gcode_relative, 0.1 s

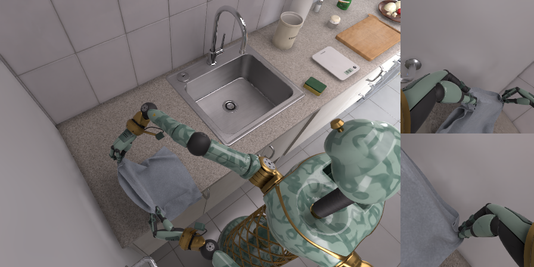R 422 -525 1066, 41 6 -91, 90 13 41, 0, tips 13 34 106, 19 43 106, 3 40 106. L 415 -299 1066, -15 -98 -10, -99 15 6, 0, tips 14 -34 106, 17 -46 107, 4 -42 107. Camera 453 -81 1867, -35 -39 -85, -80 60 5

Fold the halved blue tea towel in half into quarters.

T1 G91 G1 X5.4 Y0.4 Z1.2 A0.3 B-1.0 C-0.5 S0.4
T2 G91 G1 X1.3 Y-0.6 Z1.0
